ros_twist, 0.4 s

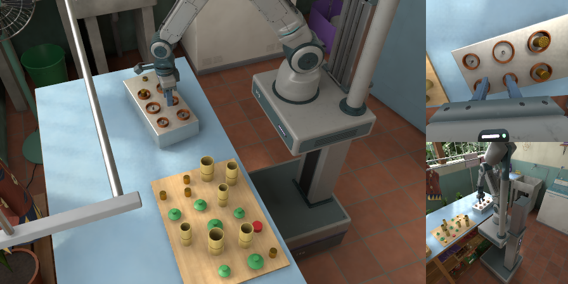R 490 -136 929, 0 1 -100, -3 -100 -1, 39. Base. Camera 712 947 1896, -23 -63 -74, -94 34 0

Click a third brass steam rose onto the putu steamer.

twist: {linear: {x: 0.020, y: 0.224, z: -0.036}, angular: {x: -0.01, y: -0.01, z: -0.11}}
gripper: {position: 0.039}
cmd_vel: {linear: {x: 0.000, y: 0.000}, angular: {z: 0.000}}
